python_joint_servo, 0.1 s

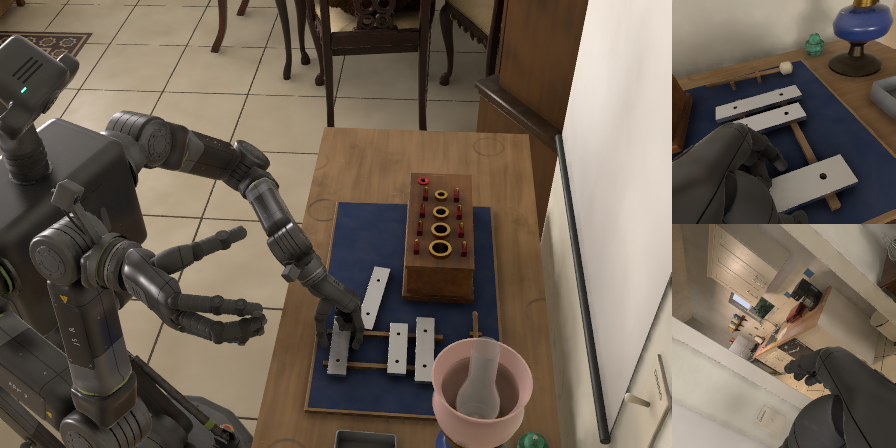R joints 75 6 -10 114 8 -97 106, 543 -138 629, 74 67 2, 67 -74 -8, 96, tips 15 -12 123, 21 106 124, 4 106 125, -13 107 122, -28 104 102. L joints 9 48 -28 120 20 -58 79, 441 220 34, 18 -44 -88, -92 -39 0, 29, tips 15 -16 124, 15 -77 125, 6 -43 74, -10 -40 66, -21 -39 60. Torso joints 301. Base. Camera 932 -575 1233, -38 62 -68, 87 48 -5
right.servo_j([1.305, 0.102, -0.182, 1.987, 0.135, -1.687, 1.858])
right.gripper.move(0.096)
right.move_thumb(0.015, -0.012, 0.123)
right.move_index(0.021, 0.106, 0.124)
right.move_middle(0.004, 0.106, 0.125)
right.move_ring(-0.013, 0.107, 0.122)
right.move_little(-0.028, 0.104, 0.102)
left.servo_j([0.150, 0.838, -0.489, 2.091, 0.347, -1.020, 1.372])
left.gripper.move(0.029)
left.move_thumb(0.015, -0.016, 0.124)
left.move_index(0.015, -0.077, 0.125)
left.move_middle(0.006, -0.043, 0.074)
left.move_ring(-0.010, -0.040, 0.066)
left.move_little(-0.021, -0.039, 0.060)
torso.move(0.301)
base.move(0.000, 0.000, 0.000)

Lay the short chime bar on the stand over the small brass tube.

left.servo_j([0.149, 0.834, -0.491, 2.086, 0.343, -1.017, 1.372])
left.move_thumb(0.015, -0.017, 0.124)
left.move_middle(0.006, -0.044, 0.073)
left.move_ring(-0.010, -0.041, 0.066)
